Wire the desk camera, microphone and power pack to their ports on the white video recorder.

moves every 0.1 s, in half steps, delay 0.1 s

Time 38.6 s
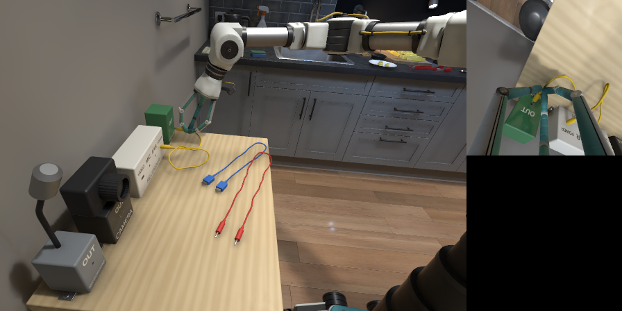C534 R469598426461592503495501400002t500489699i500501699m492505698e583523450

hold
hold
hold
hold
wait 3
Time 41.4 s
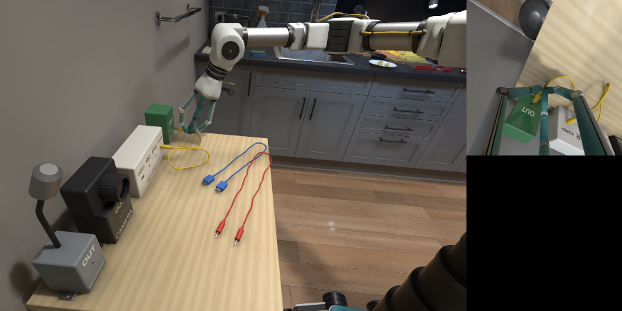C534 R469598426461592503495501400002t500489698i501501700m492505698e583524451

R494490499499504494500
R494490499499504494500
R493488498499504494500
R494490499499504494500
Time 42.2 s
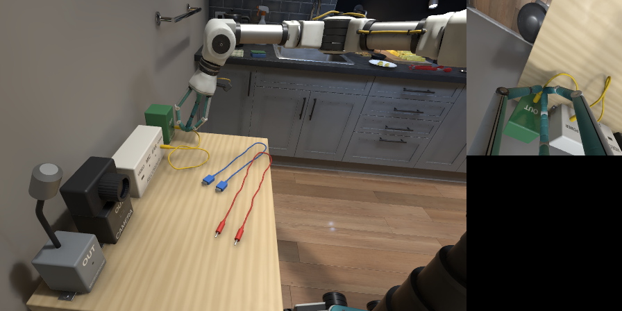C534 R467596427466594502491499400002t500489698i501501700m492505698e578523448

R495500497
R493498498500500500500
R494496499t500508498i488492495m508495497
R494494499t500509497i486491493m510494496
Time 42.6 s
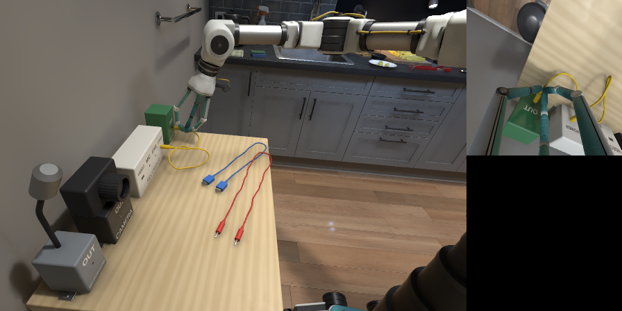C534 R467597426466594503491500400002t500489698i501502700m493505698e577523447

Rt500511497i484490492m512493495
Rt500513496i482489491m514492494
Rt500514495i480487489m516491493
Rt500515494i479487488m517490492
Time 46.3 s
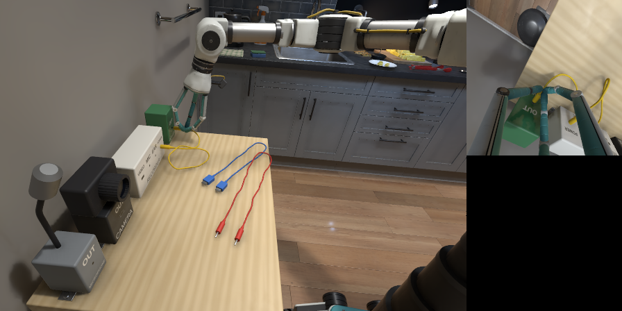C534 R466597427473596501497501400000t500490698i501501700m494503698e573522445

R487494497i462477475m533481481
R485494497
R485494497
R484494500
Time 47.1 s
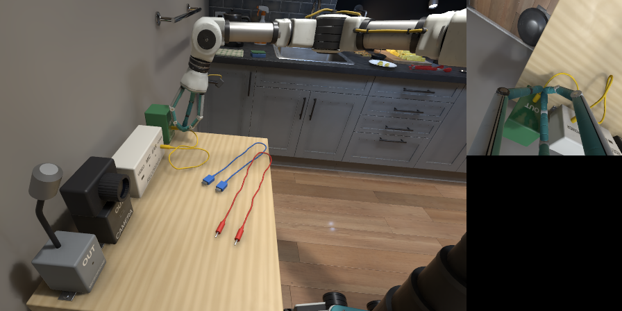C534 R464597427474597501497500400000t500490698i501501699m495503697e571522442

hold
hold
R495496497
R503496495
R505496497
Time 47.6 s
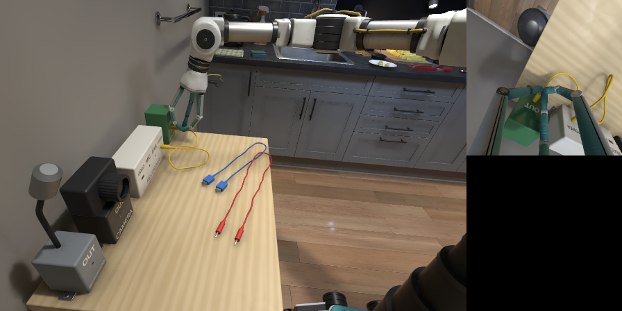C534 R464597427474597501497501400000t500490698i501501700m495503697e570522442

R505496497i462478475m531482482
Rt500520491i474484483m522488488
R503496495t500505498i496497495m504498498
Rt500494501i512507500m491506502
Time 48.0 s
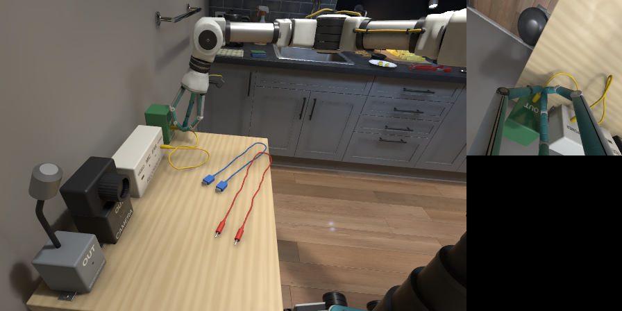C534 R465597427473596501497501400000t500490698i501501699m495502697e572522443

Rt500492502i515508501m489507503
Rt500491502i516508501
Rt500496501i507503501m496502501
Rt500499500i501500500
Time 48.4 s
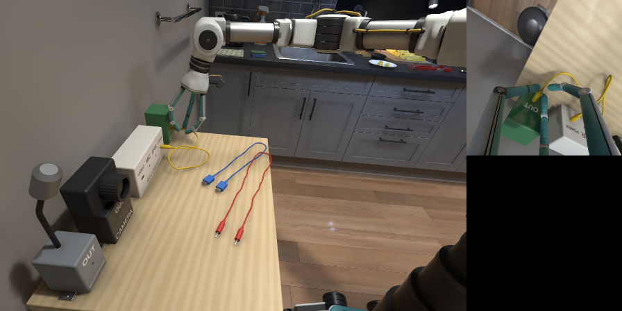C534 R465597426473596501497500400023t500482700i515509699m485509699e572522444

Rt500501500i498499500m501500500
R503498497
R507498494t500501500
R509498494
R511494493
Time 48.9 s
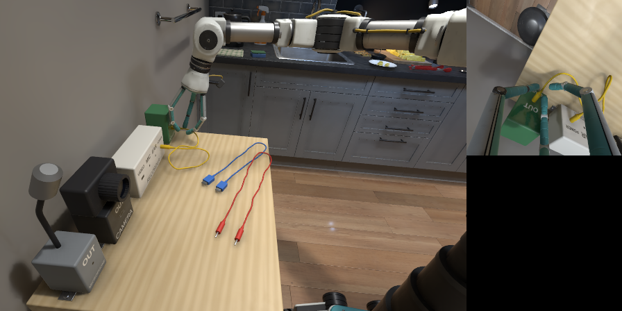C534 R465597426473596501497500400024t500482700i516509699m485509700e572522444

R511484493
R513474493
R519464483501492498500
R527460469505480495500
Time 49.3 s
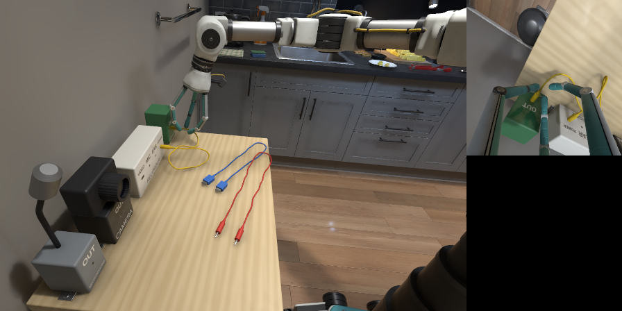C534 R466595426473596501497501400023t500482700i516509699m485509700e573521445

R540468443508462490500
R553482421511446487500
R560492407513436485500
R562496401510432483500
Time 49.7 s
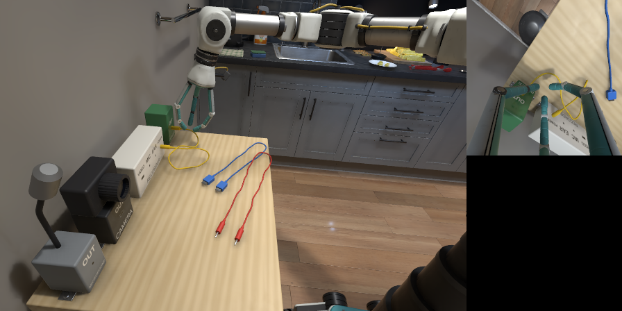C534 R472590418477597501515504401023t500482700i516509699m485509700e574519446

R562498401508430484500
R562502399508430482500
R562510401506428482500
R562520401504430483500
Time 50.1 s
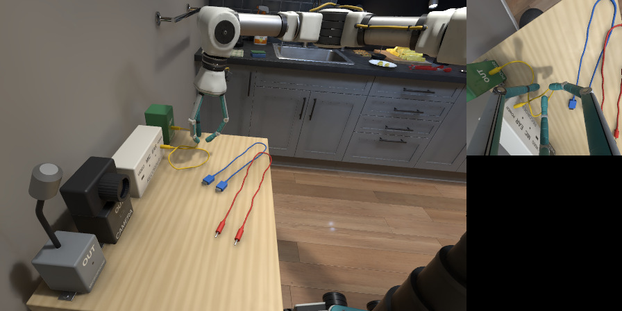C534 R483590402486599499553507415023t500482700i516509699m485509700e572518444

R558534410503436485500
R549544422501446487500
R533542449500462492500
R519536469
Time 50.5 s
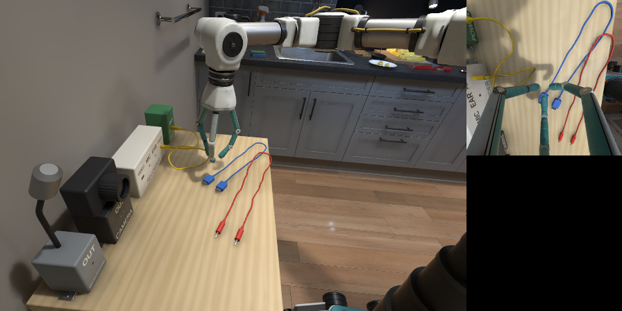C534 R493596386496600498581502442023t500482700i516509699m485509700e568521441

R509524487500492498500
R505512495
R503504497500498500500
hold
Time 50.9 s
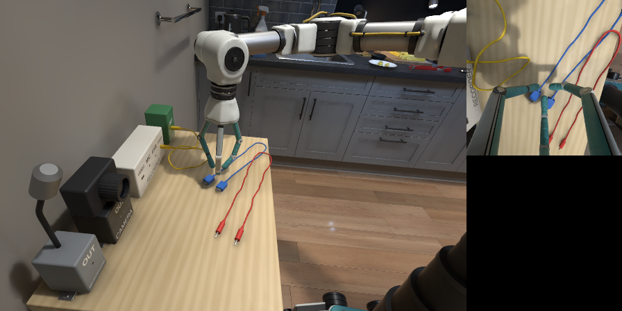C534 R496601383498600497586501449023t500482700i516509699m485509700e567523439

hold
hold
R496502493e495496497
R492508485
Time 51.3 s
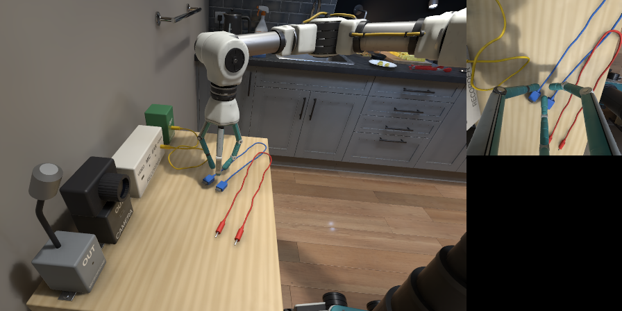C534 R496601383498600497587500450023t500482700i516509699m485509700e567523439

R489514482
R490516484
R496518491
R499518496t500503500i498498500m502498500
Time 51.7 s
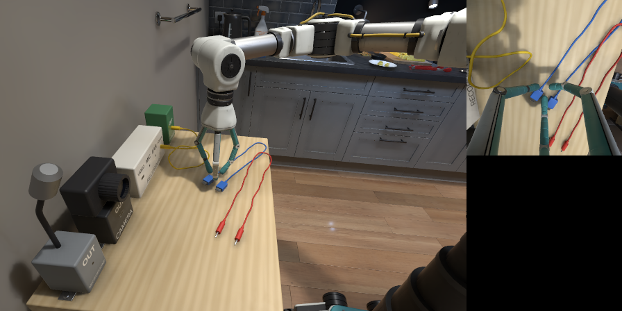C534 R494604380498600497587500450023t500482700i516509699m485509700e565523437

R501514498t500506500i496497500m504497500
R499510496i496498500m504497500
R499506496t500501500i496498500m500499500
R499506496i496498500
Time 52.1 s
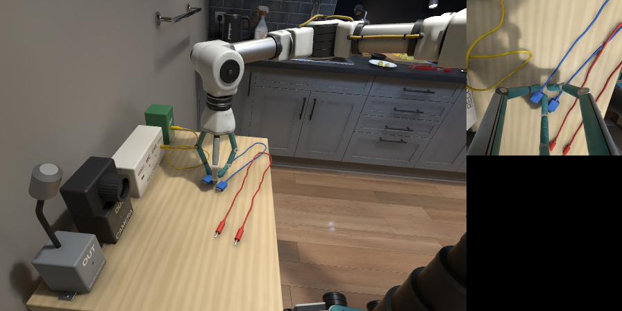C534 R493606380498600497586501450016t500486700i512507699m487508700e565525437

Ri496498500
R497506497i496498500m500499500
Ri496498500
Rt500499500i496498500
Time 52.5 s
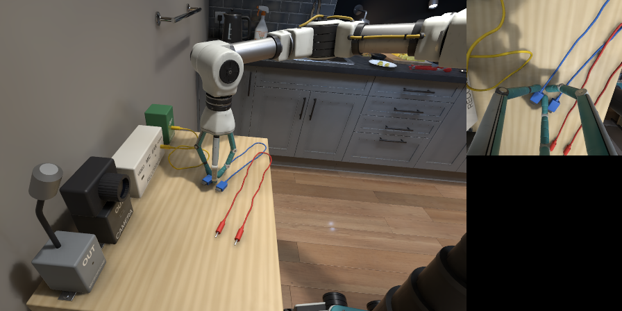C534 R493606380498600497586501450013t500486700i508505699m487509700e565525437

Ri497498500
Ri497498500
R500504498i497498500
Ri497498500
R500502498i500500501
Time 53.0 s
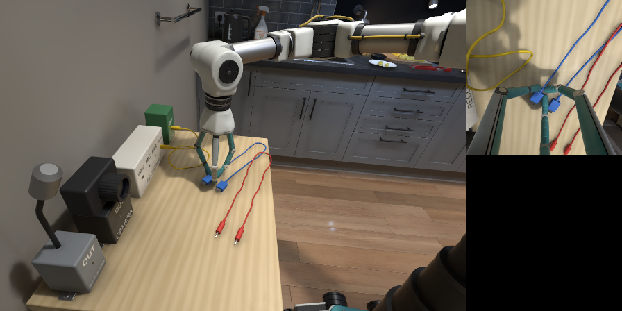C534 R493606380498600497587500450010t500486699i504503699m488509700e564525436

R500500498t500507498i492495497m509493497
R501496498t500515494i483490491m518487492
R501490498t500521492i476485487m526484488
R503482497
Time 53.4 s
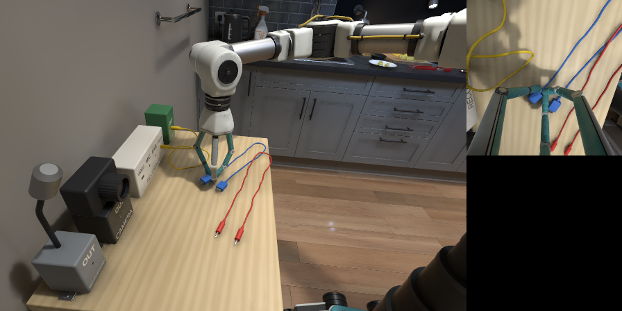C534 R493606380498600497587500450003t500488698i499501697m493507698e564525436

R503476497t500514496i487491494m513490494
R503478497t500511496i490493495m509492495
R501482498t500506499i496497499m502495499
R501488498t500507498i495496498m504494498
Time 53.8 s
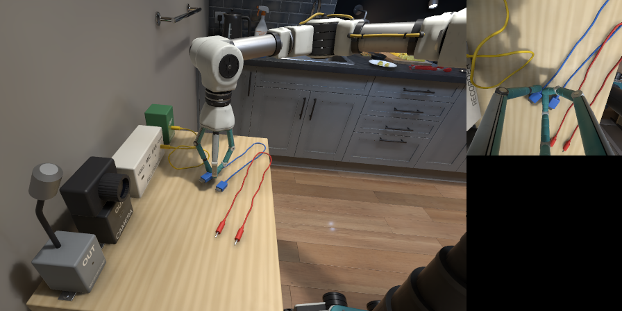C534 R493603380498600497587501450003t500487699i499501697m494507698e564524437

Rt500509498i494495497m506493497
R501494498t500510497i492494496m509492496
Rt500511496i491493495m510492495
Rt500513496i489492495m512491495
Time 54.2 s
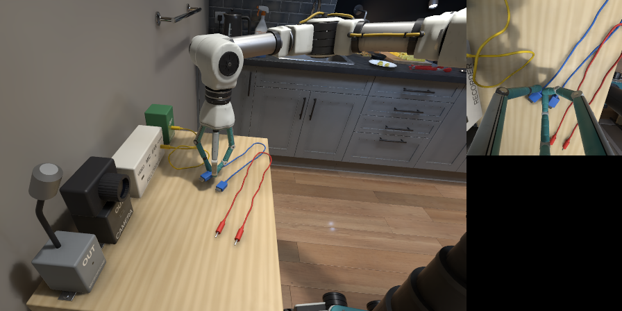C534 R493602380498600497587500450003t500487699i499501698m493507698e564523437

Rt500514495i488491494m513490494
R501492498t500515495i486490493m514489493
R501482498t500511497i491493496m509492496
R497464495500506500500t500507498i496496498m504495498
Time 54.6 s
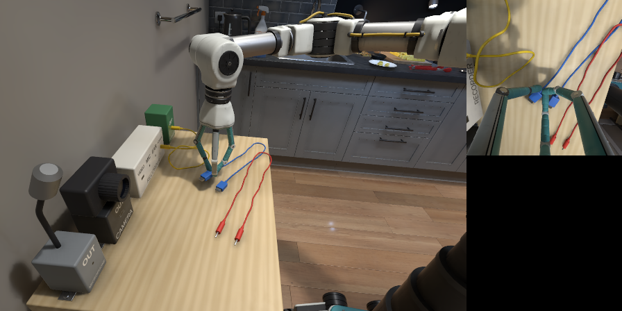C534 R493602380498600497587500450003t500488699i499501698m494507698e564523437

R491444490500514502500
R481438480502524501500t500508497i495495497m506494497
R468444471503536503500t500509497i493494497m507493497
R460458462503546505500t500510497i492494496m509492496
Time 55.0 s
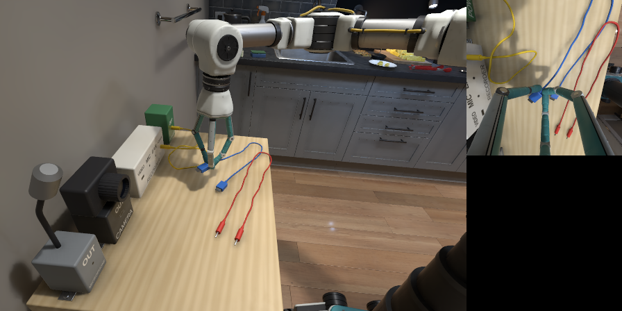C534 R491594379497600498582501442003t500487699i499501698m493507698e563520436

R455474459503550505500t500512496i490493495m510491495
R455484459504552507500t500513496i489492495m511490495
R455492459504552507500t500512496m511491495
R455496459502552510500t500507498i495496498m505494498
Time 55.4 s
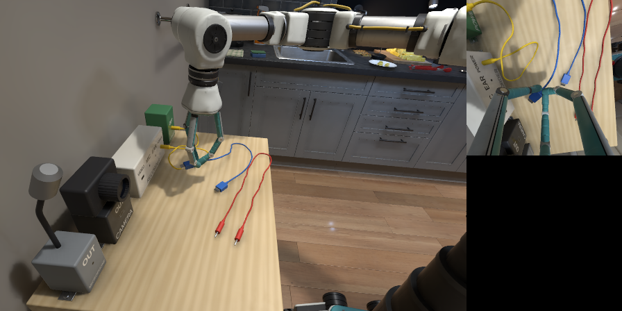C534 R483589373494600501562505421003t500488699i499501698m493507698e557518429

R456500461502552510500
R454506462500552510500
R451512460500552510500t500509497i494495497m507493497
R451520467500544508500t500510497i492494496m508492496
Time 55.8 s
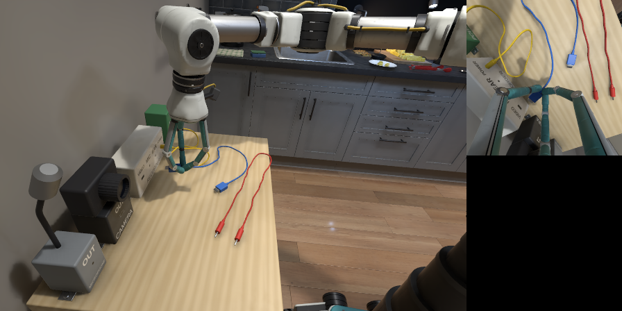C534 R474590367490599505535508407003t500487699i499501698m493507699e551518421

R453522474499532506500t500511496i491493495m509492495
R460522487501518504500t500508498i495495498m505494498
R469516493m505494498
R481512498500504502500
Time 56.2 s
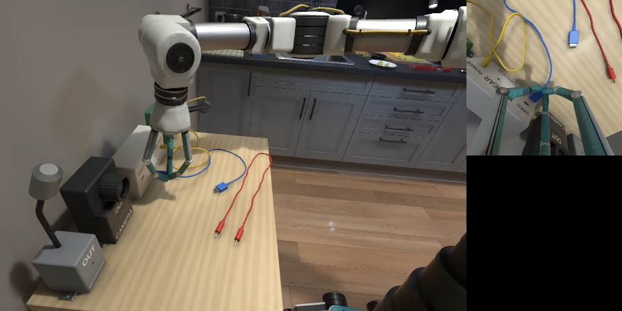C534 R466594363488599507517509402003t500487700i499501698m493507699e546519413

R489506498
R496502499i494495497
R500498498500500502500m506494497
hold
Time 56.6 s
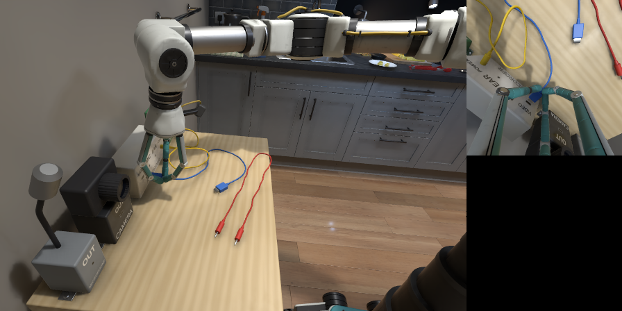C534 R464596363488599507516509402003t500487700i499501698m493507699e545520411

Rt500510497i493495497m507493497
Rt500511496i492494496m509492496
Rt500509497i494495497m506494497
hold
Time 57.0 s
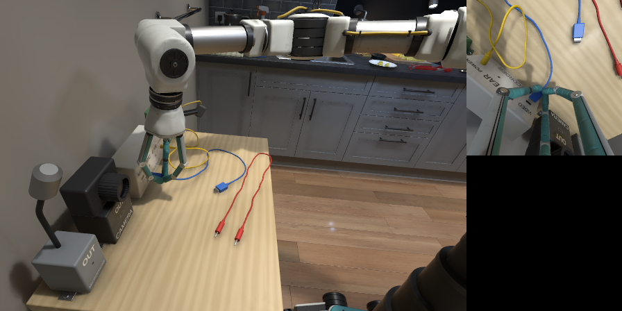C534 R464596363487599507516509402003t500488700i499501698m493507699e545520411

hold
R499498496502502501500
R497500495505504503500
R494500493505506505500
R494500493506506507500
R495500495
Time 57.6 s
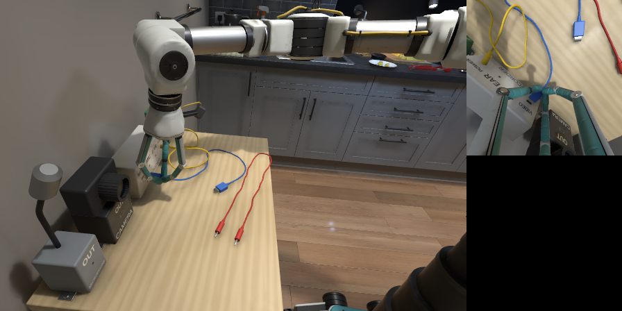C534 R463596363486599509514511402003t500488700i499501698m493507699e545520410

R495502495
R497502497
R497504497
R495502497
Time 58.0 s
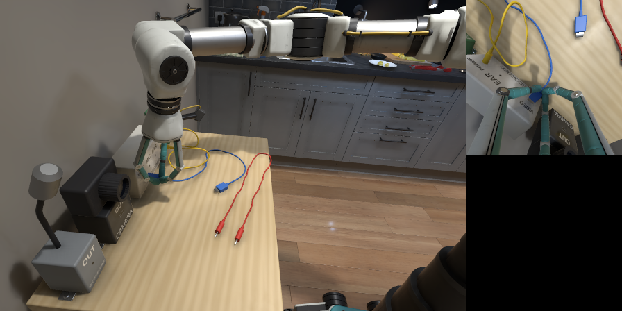C534 R462596363484598511512513402003t500488700i499501698m493507699e544520409

R493498498
Rm507493497
R496494499m506493497
hold
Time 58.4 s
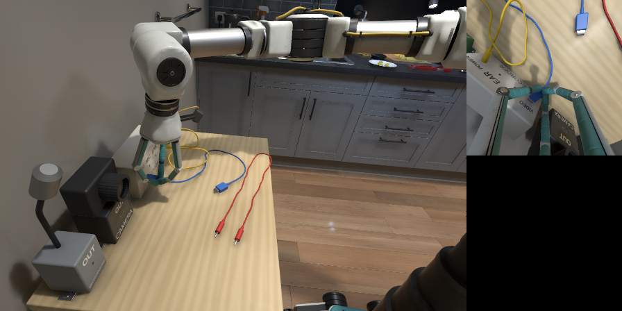C534 R461597362484598511512513402003t500488700i499501699m493507699e544520408

hold
hold
R496494499
R492492500
R488492501
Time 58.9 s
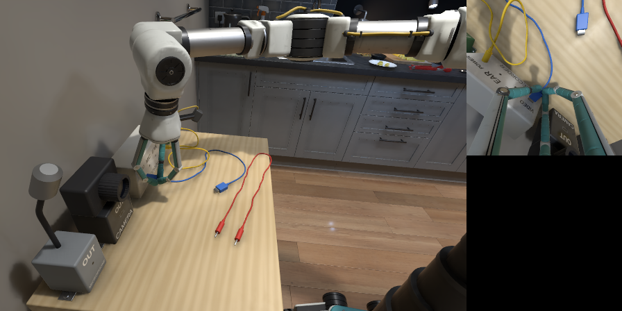C534 R461597363484598511512513402003t500488699i499501699m493507699e544520408

R486492501
R486494501
R485496499
R483496498
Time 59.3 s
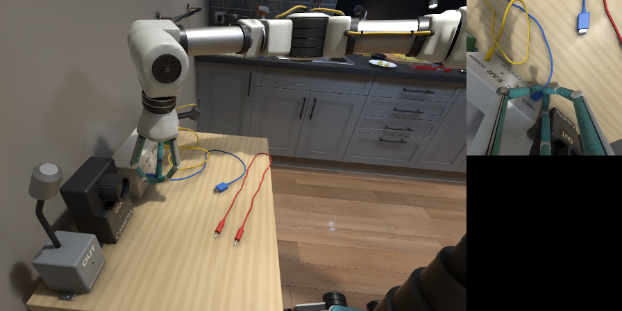C534 R460596363485598511512513402003t500488699i500502699m494508699e543520407

R483494498
hold
hold
hold
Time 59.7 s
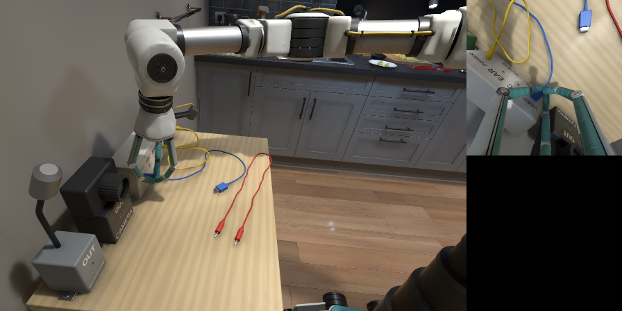C534 R459596363485598511512513402003t500489699i501502699m494508699e543520406

R497496497
R501496498
R503498497
R505498497t500507498i493495497
Rt500504498i499498498m501495498
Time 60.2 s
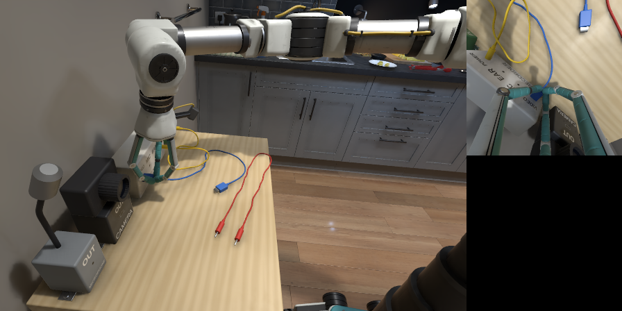C534 R459596363484598511512513402002t500489699i500501699m494508699e543520406

Rt500498500i508504500m495499500
R501498496t500494500i515508501m491501501
Rt500494501i514508502
Rt500495501m493501501
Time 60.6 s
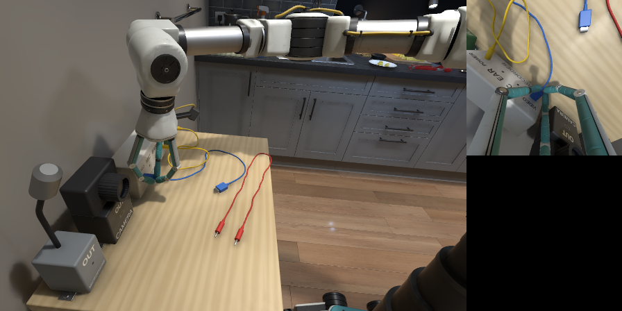C534 R459596363484598511512513402011t500486699i508505699m490508699e543520407

Rt500496500m498501500
Rt500496501i501500500
R502496500
R504496499t500497501
R505496497
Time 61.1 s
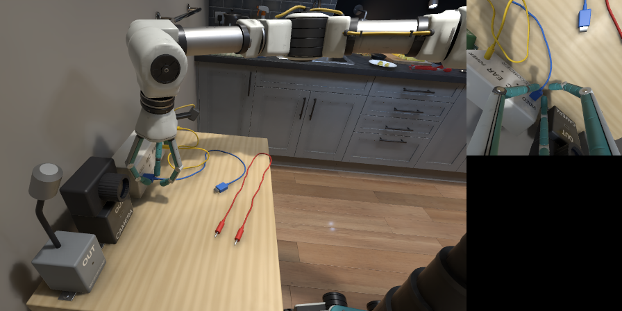C534 R459596362484598511512513402023t500482700i515509700m484509699e543520407

R509498494
R511496493
R511486493t500502500
R514474497502498500500
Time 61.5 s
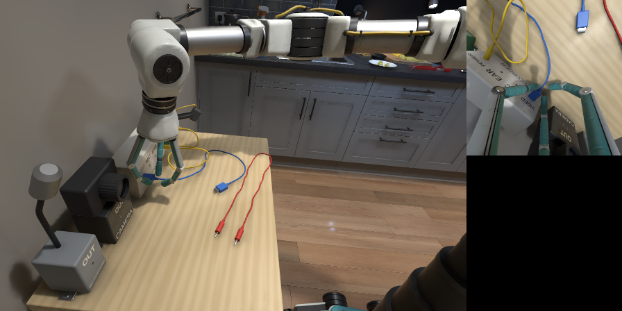C534 R460596362484598511512513402025t500480700i516509700m484509699e543520407

R527464502501492498500
R547464509501484494500
R575474519498470490500
R601488527497456488500
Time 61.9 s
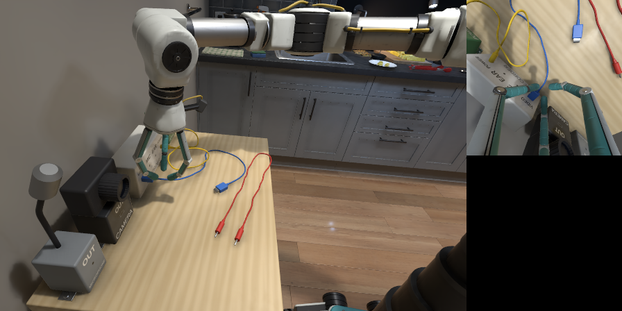C534 R465591363485598510518513402023t500482700i516509700m484509699e545518411

R620498535496446484500
R628502537494442485500e566504595
R628508537494442485500
R626518535494444485500
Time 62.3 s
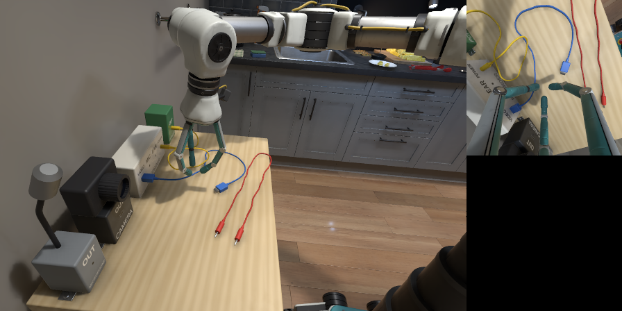C534 R485590368490599504547509412023t500482700i516509700m484509699e554518426

R612534530493450487500
R592546525493458489500
R561546516496472493500
R535538508499484494500
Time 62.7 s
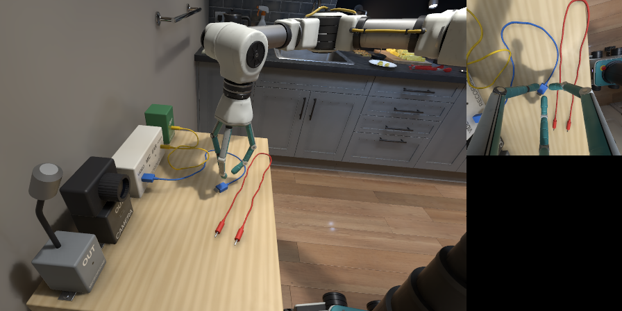C534 R503597373496600499570502429023t500482700i516509700m484509699e566520438

R515524501
R506514499
R503504497500498500500
hold
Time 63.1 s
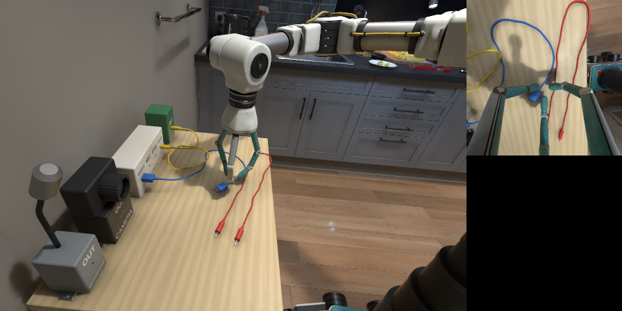C534 R506601374497600498573500432023t500482700i516509700m484509699e568523440

hold
hold
R494502493500502500500
R489508488
R487516487
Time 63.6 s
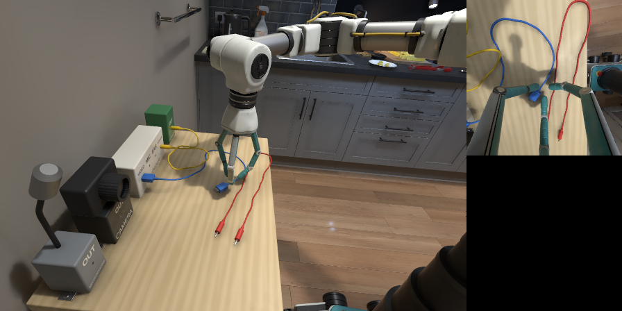C534 R506601374497600498574501432023t500482700i516509700m484509699e568523440

R489520488500502500500
R494520493
R499518494t500504500i497499500m502499500
R500512498t500506500i495497500m504498500
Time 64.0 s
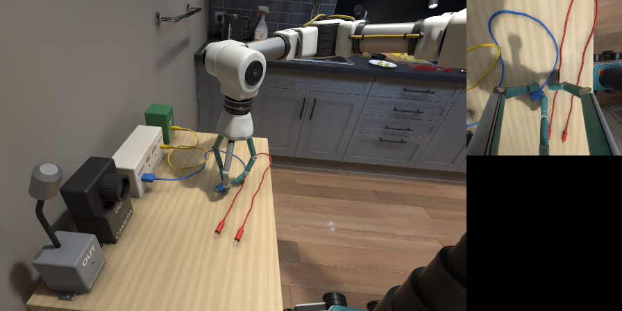C534 R504604372498600498573500432023t500482700i516509700m484509699e566525438

R500508498t500506500
R500504498t500501500i495497500m499500500
R500506498t500500499i495497500m499500500
hold
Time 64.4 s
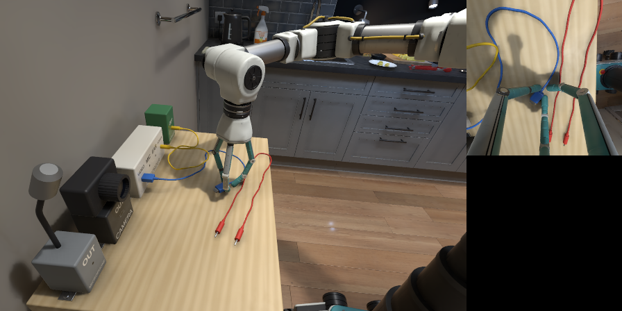C534 R503606372497600498573500431015t500486700i510506700m486509700e566525438

R498506499i496498500m500499500
Ri496498500
R496506499
Rt500499500i497498500
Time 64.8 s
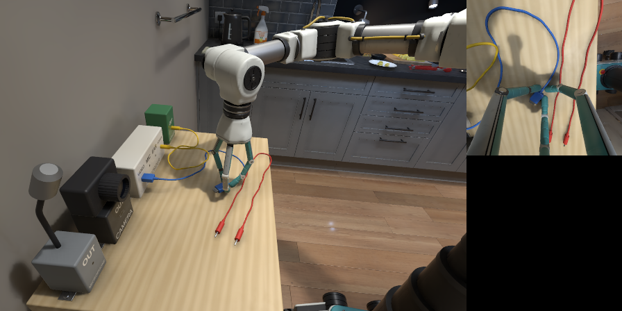C534 R503606372497600498573500431013t500486699i506504699m486510700e566526438

Ri497498500
R500504500
Ri497498501
R500502500
